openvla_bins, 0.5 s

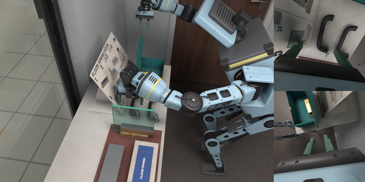R 45 -395 1505, -6 93 36, -99 -12 13, 30. L -32 56 1232, 1 67 75, 99 10 -10, 104. Base. Camera 972, 0 -72 -69

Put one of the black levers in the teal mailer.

127 130 128 129 127 127 70 128 130 129 128 129 128 148 128 128 128
